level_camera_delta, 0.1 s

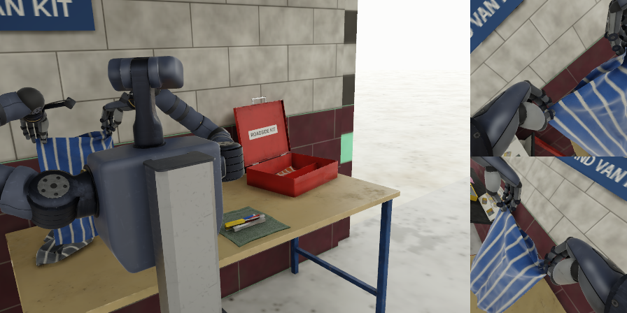R -452 231 1312, -35 93 13, -87 -38 33, 0, tips 16 48 121, 23 58 126, 4 52 124, -12 50 121, -27 52 109. L -623 230 1187, -18 92 34, 41 38 -82, 0, tips 16 -43 122, 21 -58 125, 4 -55 124, -12 -52 121, -27 -54 110. Base. Camera 697, -1 25 97, 100 4 0

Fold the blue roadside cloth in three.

R516499524500500500500t503520489i498482493m500495497r500500500l500500500 L516499524t502478489i499516493m500507497r500500500l500500500 B500500500
